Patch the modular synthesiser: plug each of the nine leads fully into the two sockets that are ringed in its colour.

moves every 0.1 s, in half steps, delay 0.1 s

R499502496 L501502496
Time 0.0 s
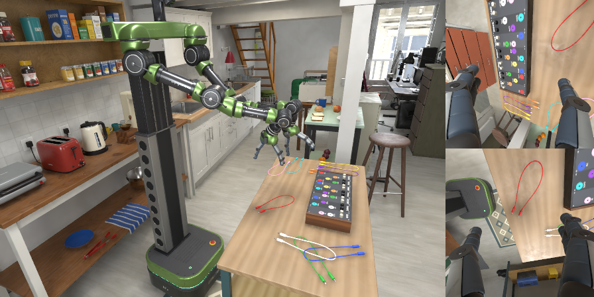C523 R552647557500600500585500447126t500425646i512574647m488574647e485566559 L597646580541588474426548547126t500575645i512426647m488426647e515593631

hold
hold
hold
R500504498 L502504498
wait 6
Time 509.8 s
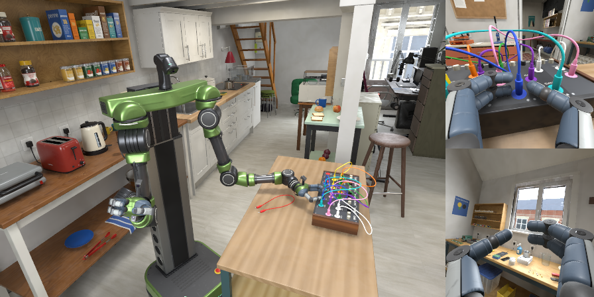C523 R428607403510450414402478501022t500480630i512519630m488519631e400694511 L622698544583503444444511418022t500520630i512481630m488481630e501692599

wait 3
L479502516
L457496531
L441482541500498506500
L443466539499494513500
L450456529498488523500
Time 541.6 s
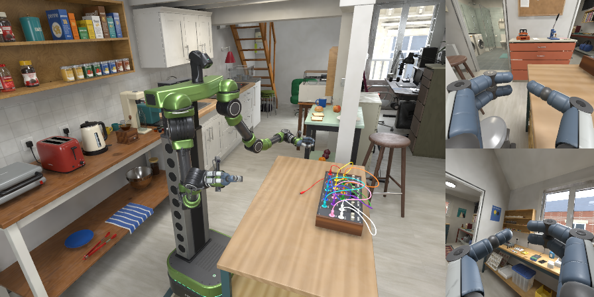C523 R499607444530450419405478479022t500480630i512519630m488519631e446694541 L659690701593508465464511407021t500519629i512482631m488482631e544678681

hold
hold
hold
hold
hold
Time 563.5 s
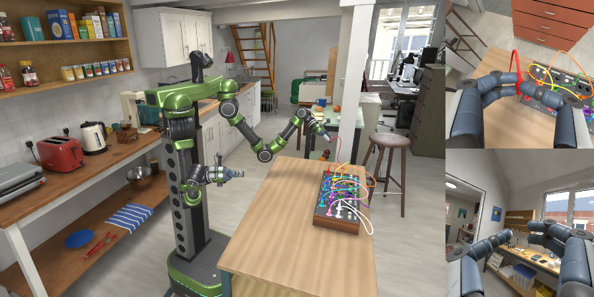C523 R500606448530450418405478479021t500480630i512519630m488518631e446694543 L661651618575566494486506401002t500508626i512489630m488489630e562673641

L622476438497530473500
L601490413494532473500
L571506392494536473500
L522528380491536472500
L477546381490536473500
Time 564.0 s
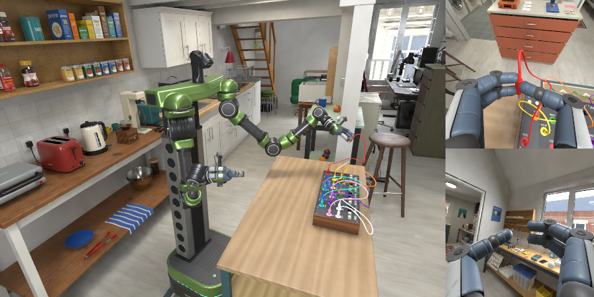C523 R500606448530450418405478479021t500480630i512519630m488518631e446694543 L683647603582551474466508406002t500508626i512489630m488489630e570665638

L430560403488536474500
L398566431488536477500
L376568459486536475500
L368566476485536477500
L366562492482538476500
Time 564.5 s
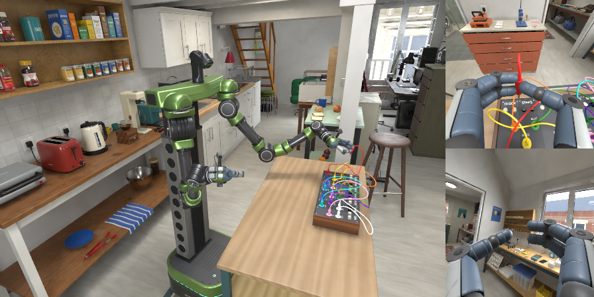C523 R500606448529450418405479479021t500480630i512519630m488518631e446694543 L668659586580533451445508417002t500508626i512489630m488489630e553680639

L371560500479540475500
L388572508479540475500
L409586514479536475500
L438598512484528482500
L466600510488518489500
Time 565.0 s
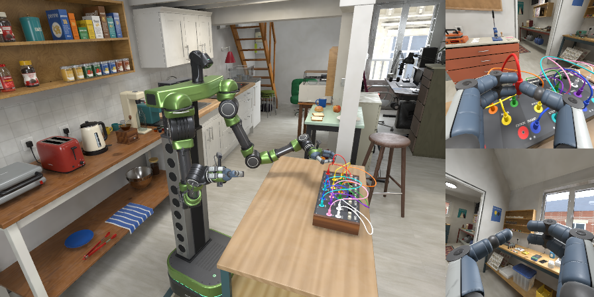C523 R500606448529450418405479479021t500480630i512519630m488518631e446694543 L645673586568512428427509432002t500508626i512489630m488489630e535689644

L483590504
L493574500
L496548498
hold
hold
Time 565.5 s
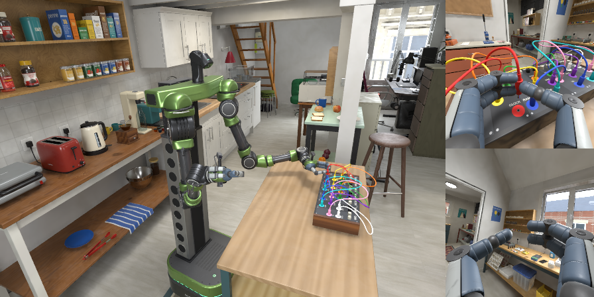C523 R500606448529450418405478479021t500480630i512519630m488518631e446694543 L642688587564507424423509436002t500508626i512489630m488489630e533690645

hold
hold
L497500499
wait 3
L497508499501500497500
L497516499
L497522499
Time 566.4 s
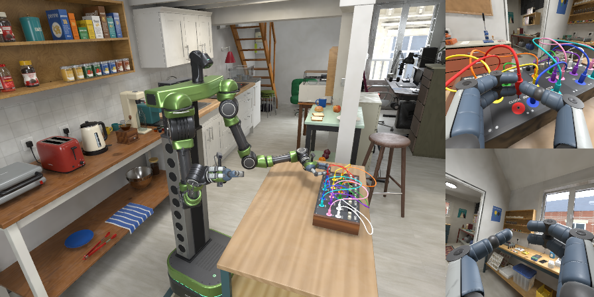C523 R500606448529450418405478479021t500480630i512519630m488518631e446694543 L643689587564507424424509436002t500508626i512489630m488489630e533690645

L497522502
L496518501
L497510499
hold
hold
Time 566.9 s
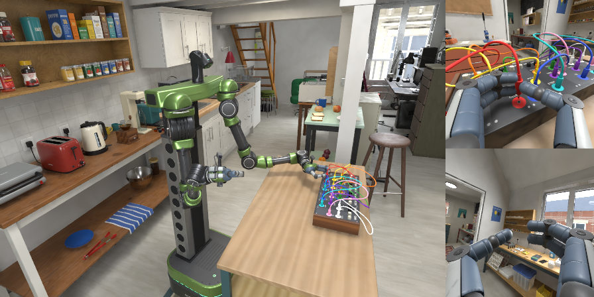C523 R500606448529450418405478479021t500480630i512519630m488518631e446694543 L642693587564507424424510436002t500508626i512489630m488489630e532690645

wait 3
L496502501
L492504503498500501500
L493508504
L494510502
L499510498
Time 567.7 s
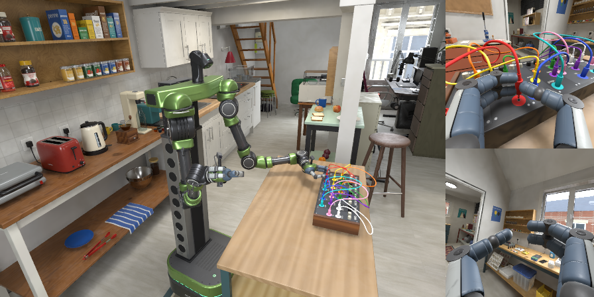C523 R500606448529450418405478479021t500480630i512519630m488518631e446694543 L642693588564506424424509436002t500508626i512489630m488489630e532690645

L499510496
L501510494
L499510496
L498510497
hold
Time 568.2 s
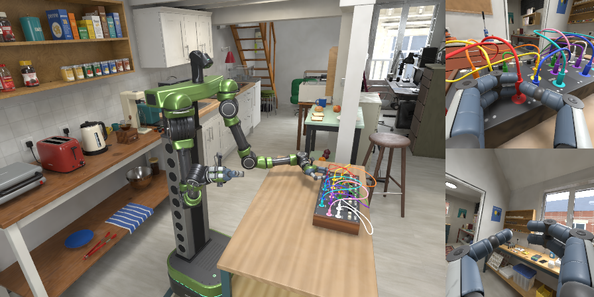C523 R500606448529450418405479479021t500480630i512519630m488518631e446694543 L642695587564506424424509436002t500508626i512489630m488489630e532690645

L497508499
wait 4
L496508498
L496512498
L496514498
L497516499
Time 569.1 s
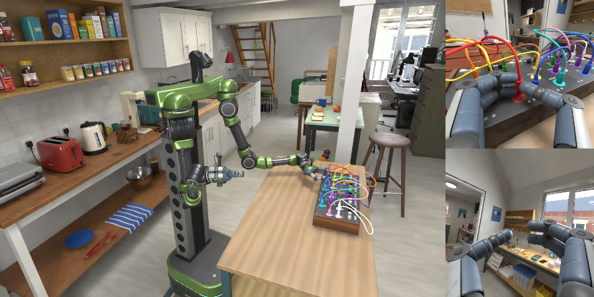C523 R500606448529450418405479479021t500480630i512519630m488518631e446694543 L642696587564506424424509436002t500508626i512489630m488489630e532690645

hold
hold
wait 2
L497510499
L496514501
L496520501
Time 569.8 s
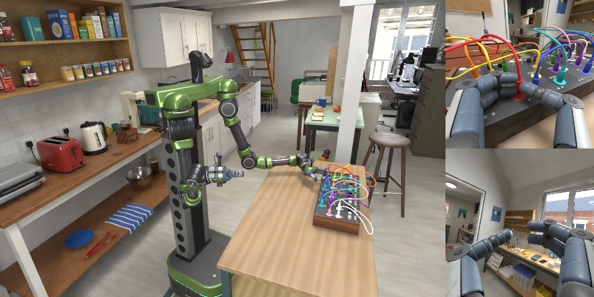C523 R500606448529450418405479479021t500480630i512519630m488518631e446694543 L642697587564506424424509436002t500508626i512489630m488489630e532690645

L494524502
L494528502
L494532502
L494536502
L494540502
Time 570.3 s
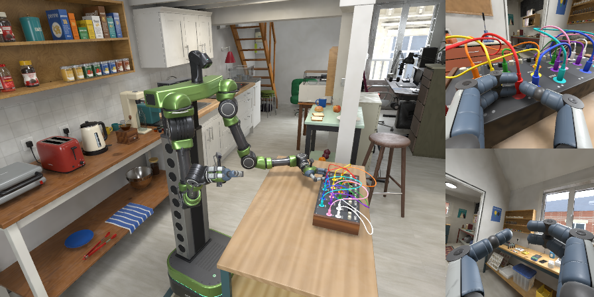C523 R500606448529450418405479479021t500480630i512519630m488518631e446694543 L642698588565505424424510436002t500508626i512489631m488489631e532690645

L493538500
L491540501
L491546501501500504500
R499504498 L500502500500500500500
hold
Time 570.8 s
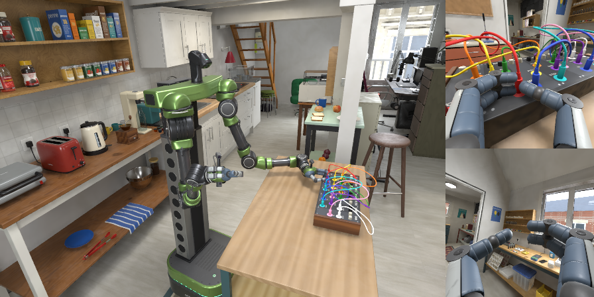C523 R499606448529450418405479479021t500480630i512519630m488518631e446694543 L643698587565504424424510436002t500508626i512488631m488489631e533690645

hold
hold
hold
R494502499
L496498501
